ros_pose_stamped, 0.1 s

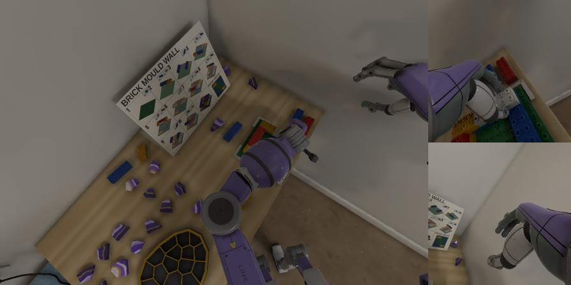R 538 -139 399, 57 10 -81, 80 15 58, 46, tips 15 16 124, 24 77 125, 7 78 125, -10 40 66. L 575 -108 44, 1 0 -100, -65 76 0, 25, tips 15 -27 124, 24 -67 125, 7 -67 125, -11 -43 56. Base. Camera 372 239 769, 35 -7 -94, -26 -97 -2
right_pose: {position: {x: 0.5377, y: -0.1386, z: 0.3986}, orientation: {x: 0.609, y: 0.732, z: 0.233, w: 0.196}}
right_gripper: {position: 0.0463}
right_thumb: {thumb_x: 0.0151, thumb_y: 0.0162, thumb_z: 0.1243}
right_index: {index_x: 0.0235, index_y: 0.0773, index_z: 0.1255}
right_middle: {middle_x: 0.0066, middle_y: 0.0776, middle_z: 0.1250}
right_ring: {ring_x: -0.0098, ring_y: 0.0403, ring_z: 0.0656}
left_pose: {position: {x: 0.5746, y: -0.1078, z: 0.0443}, orientation: {x: -0.348, y: 0.937, z: 0.000, w: 0.006}}
left_gripper: {position: 0.0252}
left_thumb: {thumb_x: 0.0149, thumb_y: -0.0268, thumb_z: 0.1242}
left_index: {index_x: 0.0237, index_y: -0.0670, index_z: 0.1249}
left_middle: {middle_x: 0.0068, middle_y: -0.0669, middle_z: 0.1250}
left_ring: {ring_x: -0.0108, ring_y: -0.0427, ring_z: 0.0558}
base: {forward: 0.0000, left: 0.0000, turn_left: 0.000}

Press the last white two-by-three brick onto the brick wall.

right_pose: {position: {x: 0.5395, y: -0.1389, z: 0.3980}, orientation: {x: 0.610, y: 0.732, z: 0.233, w: 0.195}}
right_gripper: {position: 0.0462}
right_thumb: {thumb_x: 0.0152, thumb_y: 0.0162, thumb_z: 0.1243}
right_index: {index_x: 0.0235, index_y: 0.0766, index_z: 0.1255}
right_middle: {middle_x: 0.0067, middle_y: 0.0777, middle_z: 0.1250}
right_ring: {ring_x: -0.0098, ring_y: 0.0404, ring_z: 0.0657}
left_pose: {position: {x: 0.5738, y: -0.1064, z: 0.0363}, orientation: {x: -0.348, y: 0.937, z: 0.007, w: 0.003}}
left_gripper: {position: 0.0103}
left_thumb: {thumb_x: 0.0185, thumb_y: -0.0617, thumb_z: 0.1101}
left_index: {index_x: 0.0215, index_y: -0.0501, index_z: 0.1193}
left_middle: {middle_x: 0.0059, middle_y: -0.0481, middle_z: 0.1172}
left_ring: {ring_x: -0.0103, ring_y: -0.0423, ring_z: 0.0561}
base: {forward: 0.0001, left: 0.0001, turn_left: 0.000}
